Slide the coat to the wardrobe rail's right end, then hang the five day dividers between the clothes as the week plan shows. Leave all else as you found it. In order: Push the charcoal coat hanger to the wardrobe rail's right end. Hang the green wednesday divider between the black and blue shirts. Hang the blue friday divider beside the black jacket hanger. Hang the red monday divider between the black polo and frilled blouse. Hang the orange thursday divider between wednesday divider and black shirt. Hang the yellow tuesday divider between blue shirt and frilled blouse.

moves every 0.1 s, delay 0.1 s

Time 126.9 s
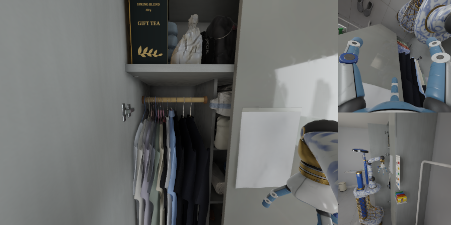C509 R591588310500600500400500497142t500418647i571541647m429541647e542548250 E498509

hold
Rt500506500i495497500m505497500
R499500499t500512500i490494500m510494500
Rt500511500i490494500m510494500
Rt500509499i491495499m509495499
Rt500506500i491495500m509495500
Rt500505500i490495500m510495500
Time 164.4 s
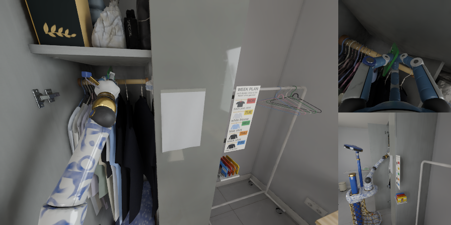C519 R435505391477454585597499526000t500489646i505504645m495504644e450591278 E476519

R491490532500500499500e514486529
R492492531
R494497526499500500500
R496501519497500499500
R497506512495500498500
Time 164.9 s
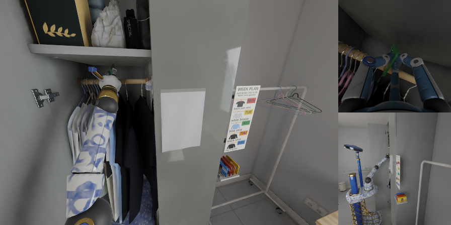C519 R431503406477456586597499525000t500489646i505504645m495504644e457583290 E476519

R498510508492499498500
R499512506488499497500
R499513505485500496500
R500512505485501496500
R501509504487501496500
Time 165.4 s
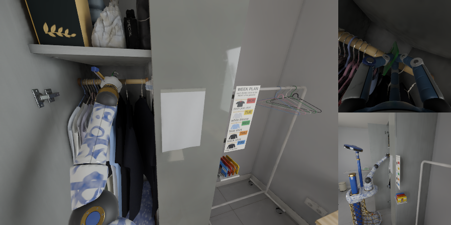C519 R430510410474476594596499526000t500489646i505504645m495504644e462577291 E476519

R501505502492500498500
R501502500
hold
hold
Rt500517490i481488485m518489486
Rt500506497i493496496m507496496
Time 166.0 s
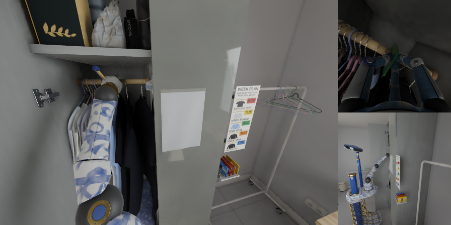C519 R430511411474483595596499527000t500489646i505504645m495504644e463576292 E476519

Rt500499500i501500500m499500500
Rt500499500i501500500m499500500
Rt500499500i501501500m499501500
Rt500499499i501501499m498501499
Rt500499499
Rm499500500
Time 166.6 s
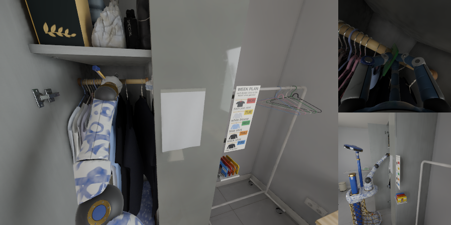C519 R430511411474483595596499527007t500486646i508506645m492506644e463576292 E476519

R501499498i501500500
R503499492
R505499483i503501501m499500501
R509499470i503501501m498501501
R514499461501501500500t500500501i503501501m497501501
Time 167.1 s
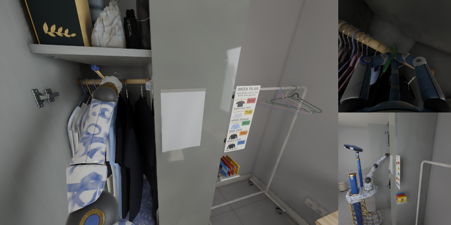C519 R432511403473483595596499527009t500485646i510507646m491506645e461575283 E476519

R521501457502502501500i503501501m497501501e492501449
R527503456503503502500e494504448
R531505458504503502500m498501501e497506449
R535506459504504502500e499508453
R536508460504505502500t500499500i501500500e498513457
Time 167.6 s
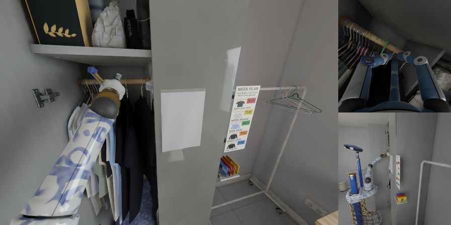C519 R447514380477477595597499523013t500485647i512508646m487508646e459577255 E476519

R536508461505505501500e498516462
R536508463505505501500e498518467
R538508465504504501500e497519472
R539509469503503501500
R540510474503503501500
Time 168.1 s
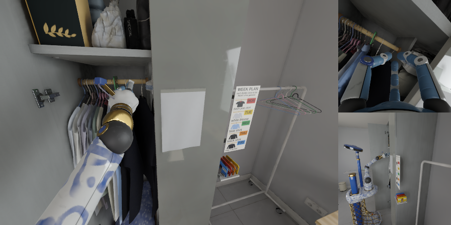C519 R467519360484469594599499517015t500484647i513508646m487508646e459586238 E476519

R541511479
R542512484e501504492
R545513489
R545514494
R547515499498500500500
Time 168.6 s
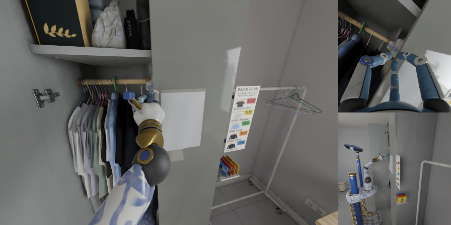C519 R490526352485467593599500515015t500484647i513508646m487508646e460586233 E476519

R549516503497499500500e514475508
R551517508496498499500e518469514
R551517512495497499500e523464518
R551518513495497499500e528462520
R551519512495498499500e532462521
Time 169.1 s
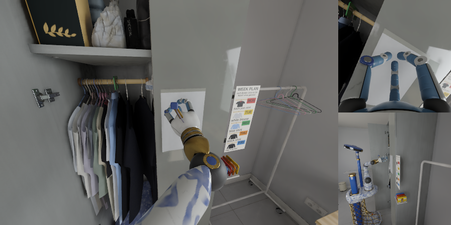C519 R516535356480474595598500520015t500484647i513508646m487508646e471568241 E476519

R549521512495498499500e534465521
R548523511496498499500e536468523
R546526510496498499500e537473523
R544527510496499499500e538476522
R541529509497499499500e539479522
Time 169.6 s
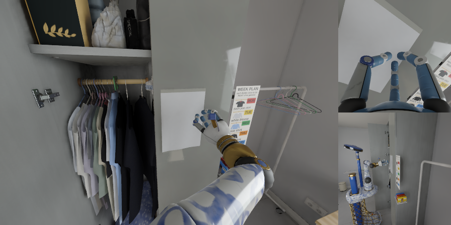C519 R541549361476482595597500524015t500484647i513508646m487508646e491552253 E476519

R540531508497499499500
R538534507497500499500
R536536506
R534538505498501500500
R533540505
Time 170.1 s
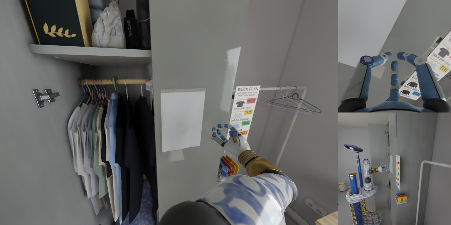C519 R561568364475486596597500526015t500484647i513508646m487508646e514544264 E476519

R531542504498501500500
R529544503
R527546502499502500500
R526548501
R524549501499502499500
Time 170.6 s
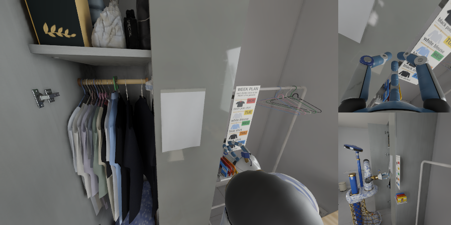C519 R577592365476486596597500524015t500484647i513508646m487508646e540545275 E476519

R524550501499502500500e550515516
R524550501499502500500e551519514
R524549500500502500500
R523549500499502500500
R523550501499502500500
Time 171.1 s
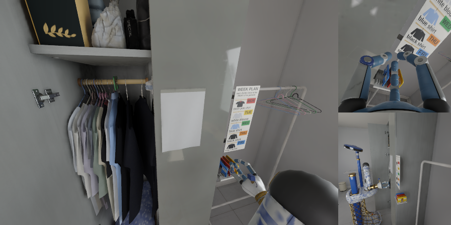C519 R590619366479486597598500521015t500484647i513508646m487508646e568557284 E476519

R521548503499502500500
R519546506499502500500
R514541512499502500500
R509535518500502500500
R504529523
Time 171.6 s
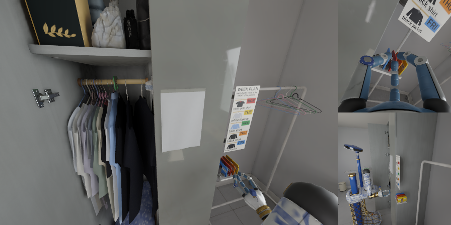C519 R599642371482486597598500518015t500484647i513508646m487508647e586575293 E476519

R500524525
R499516521499501500500
R498509515
R498504508
hold
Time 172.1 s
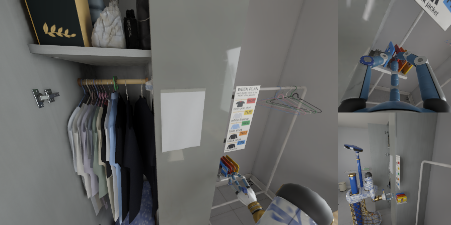C519 R598650380483486597598500517015t500484647i513508646m487508647e589583299 E476519

hold
hold
R500502506t500498500i503502500m497501500
R500505511
R500507515t500498500i502501500
R499506516
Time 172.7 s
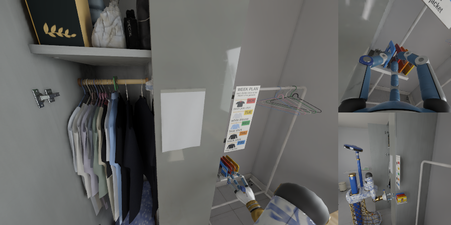C519 R599651384483486598599500517019t500483647i515509646m485509646e590585302 E476519

R498504515
R496501513
R496500511
R496500508
R497500505
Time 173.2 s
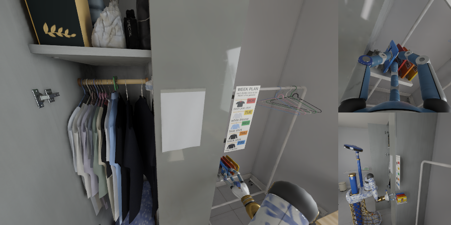C519 R597653391483486598598500517020t500482647i516509646m484509647e589587305 E476519

hold
hold
hold
R500500501t500505500i496498500m504498500
R499500502
R500500502500499500500t500505500i496498500m504498500
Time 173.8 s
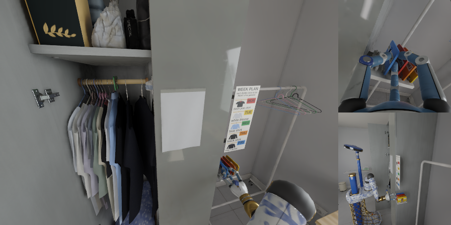C519 R596653392483486598599500517014t500486647i513508647m487508647e589587306 E476519

R500500501500498500500t500505500i496498500m505498500
R501499500500497500500t500505500i496497500m505497500
R501499500500497500500t500500499i495497500m505497500
R501500500500497500500t500505497i495496497m505496497
R501500500500498500500t500514492i485491489m515490489
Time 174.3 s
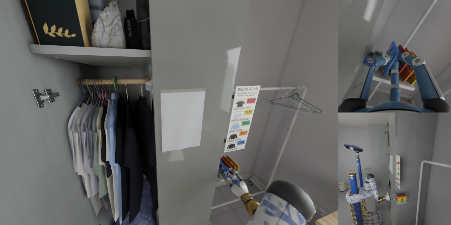C519 R597653393478486597598500522006t500488647i508506647m492506647e589588306 E476519

Rt500523487i477486482m523486481
Rt500525485i477485480m524484479
Rt500523486m523484481
R500498500i479484482m522484481
R501492499
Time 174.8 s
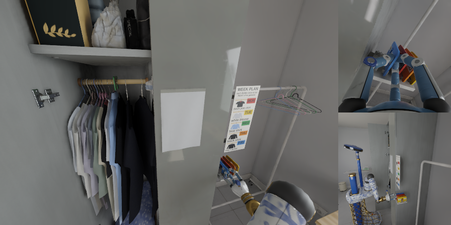C519 R597653393477486596597500523001t500491646i505506645m495505645e589588306 E476519

R501485497
R502482490
R505483483i478484481m523484480
R506488481
R504492484
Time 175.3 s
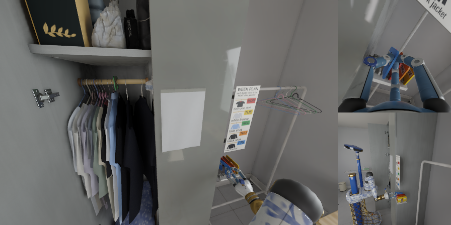C519 R599645386478487597597500522000t500491646i505506644m495505645e587581301 E476519

R502496492
R501499498
R500500500
hold
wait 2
R502497492
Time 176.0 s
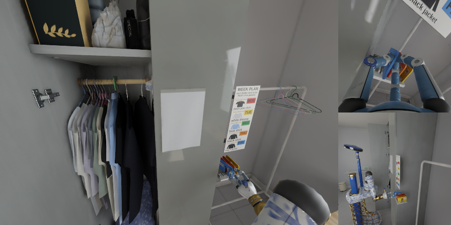C519 R599644384478486596597500523000t500491646i505506644m495505645e587580300 E476519

R504493483
R505488472
R506483464
R504477461500499500500e492480474
R502472462
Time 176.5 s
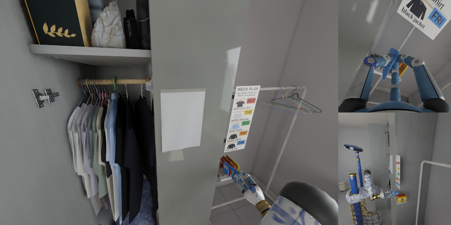C519 R601638371478487597598500522000t500491646i505506644m495505645e584572290 E476519

R497467467500499500500
R491463473
R486458478500499500500
R482453483499499500500
R480451487
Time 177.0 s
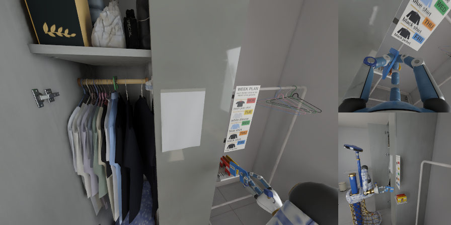C519 R597618355478488597597500523000t500491646i505506644m495505645e567556280 E476519

R478450488500498500500
R477449489500498500500
R477450489499499499500
R475451489499498499500
R475453490
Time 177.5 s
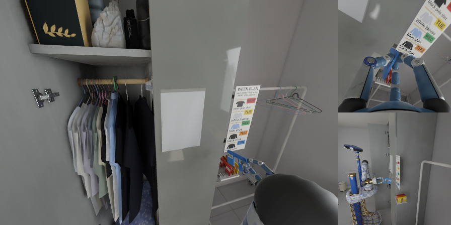C519 R586592349476491597597500524000t500491646i505506644m495505645e538544271 E476519

R474455490501498500500
R471457490501497500500
R469459490501496500500
R467461490501496501500e459504492
R466463491501495501500e461506493
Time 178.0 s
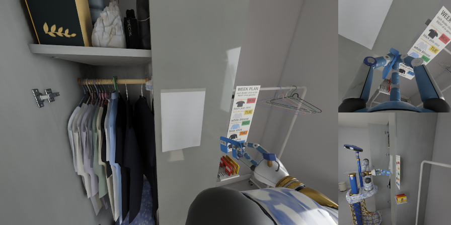C519 R570569343472492596596500528000t500491646i505506644m495505645e512544264 E476519

R463466492502494500500e464508492
R462468492502494500500e466509491
R460470491502494500500
R458472492502493501500
R457474492503492501500
